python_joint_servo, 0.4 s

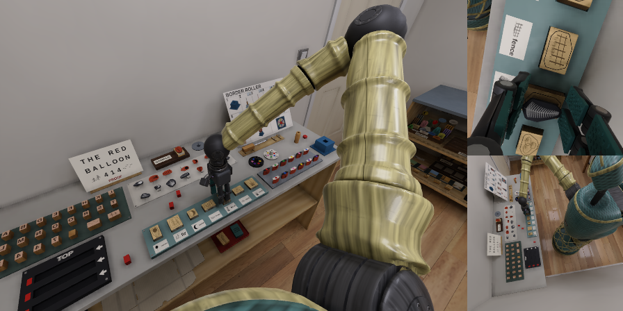R joints 139 52 16 129 95 49 -27, 543 -344 52, 0 0 -100, 99 -12 0, 46. Torso joints 629. Base. Head -40 40. Camera 116 -55 683, 59 -49 -65, -64 -77 0
arm.servo_j([2.427, 0.910, 0.276, 2.255, 1.655, 0.858, -0.470])
arm.gripper.move(0.046)
torso.move(0.629)
base.move(0.000, 0.000, 0.000)
head.move(-0.696, 0.701)

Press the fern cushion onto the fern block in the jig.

arm.servo_j([2.400, 0.905, 0.277, 2.249, 1.636, 0.840, -0.475])
arm.gripper.move(0.040)
base.move(0.000, 0.000, 0.001)
